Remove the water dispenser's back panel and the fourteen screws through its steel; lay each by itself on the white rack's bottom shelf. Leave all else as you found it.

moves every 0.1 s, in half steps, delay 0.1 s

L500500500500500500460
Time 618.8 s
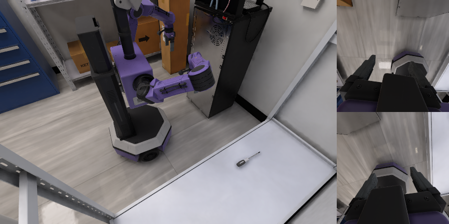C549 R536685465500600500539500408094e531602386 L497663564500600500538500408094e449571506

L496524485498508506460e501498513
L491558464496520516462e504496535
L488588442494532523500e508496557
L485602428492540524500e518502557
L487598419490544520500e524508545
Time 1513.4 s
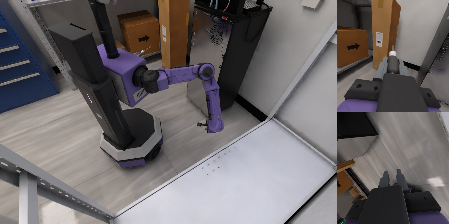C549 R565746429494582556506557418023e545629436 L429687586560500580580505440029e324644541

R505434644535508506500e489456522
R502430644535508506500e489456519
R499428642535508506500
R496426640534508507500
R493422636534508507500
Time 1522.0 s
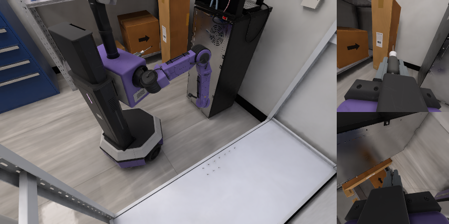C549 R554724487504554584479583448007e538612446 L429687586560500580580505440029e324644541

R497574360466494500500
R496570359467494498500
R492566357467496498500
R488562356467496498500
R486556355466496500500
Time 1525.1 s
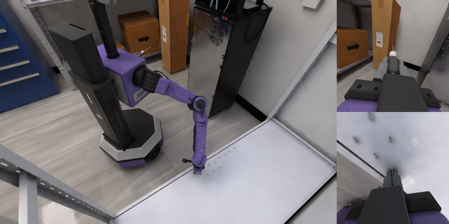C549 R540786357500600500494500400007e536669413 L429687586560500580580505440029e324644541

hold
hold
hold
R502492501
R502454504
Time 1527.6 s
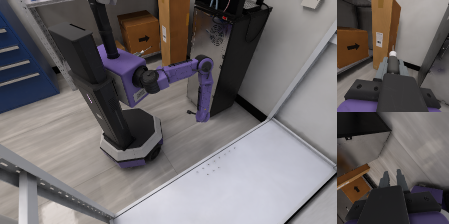C549 R552744456505575566488566426023e542623441 L429687586560500580580505440029e324644541

R504430646534502500500
R500426643536502499500
R499422642536502499500
R496420640536504499500
R492416637534504497500
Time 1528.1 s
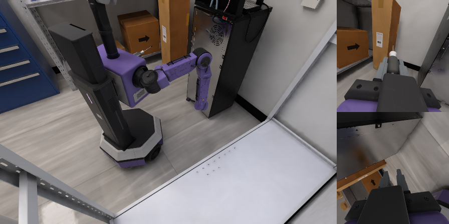C549 R553731482506560580487580441023e540615445 L429687586560500580580505440029e324644541

R490414633533504499500
R489410632533502499500
R485408630534502500500
R485404627534502500500
R482402625534504497500
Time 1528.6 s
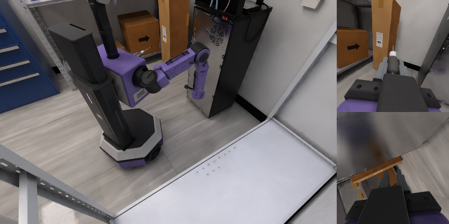C549 R550713512509538592486592463023e537610448 L429687586560500580580505440029e323644541

R481398622534504497500
R478398620533504499500
R476396618533504499500
R476396618533504499500
R476396618533504499500
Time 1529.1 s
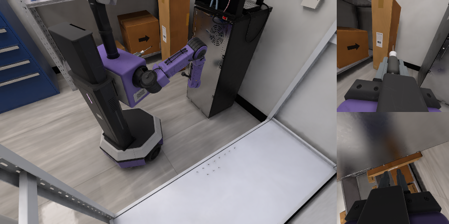C549 R546693536511516598486598485023e533606452 L429687586560500580580505440029e324644541

R476398616533502499500
R476398616533502499500
R476398616533502499500
R477398614533504499500
R478408602530504499500
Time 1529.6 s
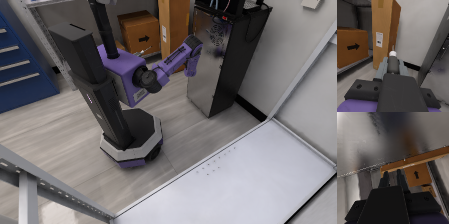C549 R542674557513496599487599505023e528605458 L429687586560500580580505440029e324644541

R481422585526504499500
R487448555517502500500
hold
R497490510
hold
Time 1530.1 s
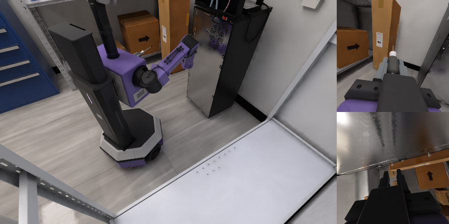C549 R538660573515481597487597521023e524607465 L429687586560500580580505440029e324644541

hold
hold
R505496528
R510490554
R510488564
R508488557
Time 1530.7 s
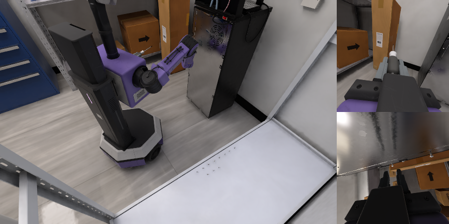C549 R539659576515480597487597522023e523609466 L429687586560500580580505440029e323644541

R506492539
R504494525
hold
hold
hold
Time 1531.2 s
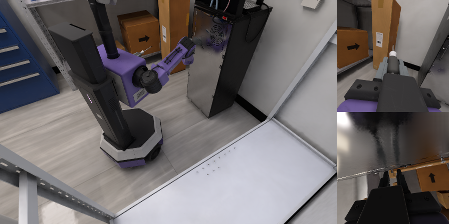C549 R540658585515480597487597522023e521612470 L429687586560500580580505440029e323644541

hold
R500500500500500500477
hold
hold
hold
hold
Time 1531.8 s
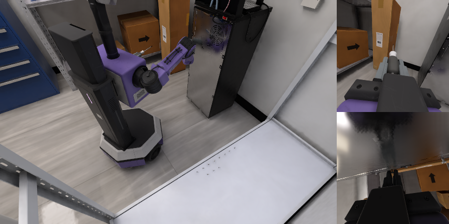C549 R540658585515480597487597522007e521612470 L429687586560500580580505440029e324644541

hold
R497500500
hold
R496500499
R491500499
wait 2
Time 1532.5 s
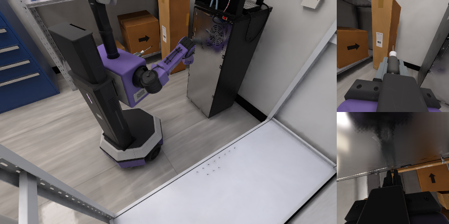C549 R540658585515480597487597522007e521612470 L429687586560500580580505440029e324644541

R492500497
hold
hold
hold
hold
hold
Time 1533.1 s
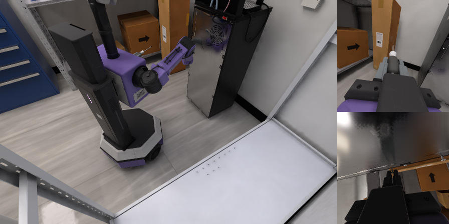C549 R539658584515480597487597522007e521612470 L429687586560500580580505440029e323644541

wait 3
R489498492
R474500481
R460510459496500499500
R454526437491498499500
R473550414485496497500
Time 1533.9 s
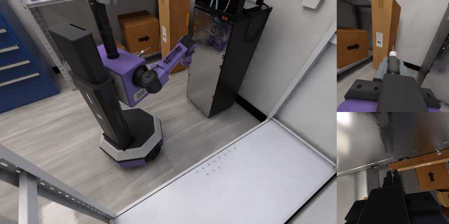C549 R535659581515481597487597521007e521610469 L429687586560500580580505440029e324644541

R498572397480494498500
R519588388474494499500
R530596383471492496500
R531598382470492498500
R532600380468492497500
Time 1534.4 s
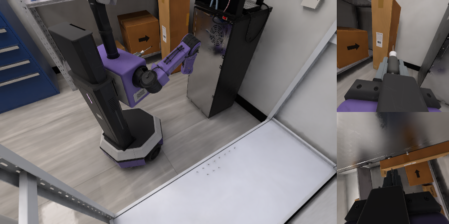C549 R536673560511496599489599505007e526605461 L429687586560500580580505440029e324644541

R533600379470494498500
R533602379468494497500
R533602379469494495500
R532602377468492497500
R532600377470492498500
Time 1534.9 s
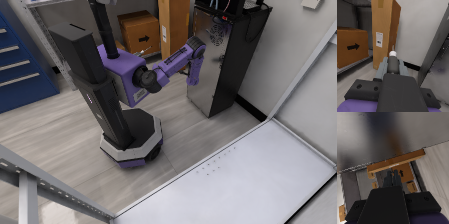C549 R542691539507515599492599486007e532605454 L429687586560500580580505440029e323644541

R530598376470492498500
R530594373470494498500
R528592372468494497500
R525590370468494497500
R521588368468492497500
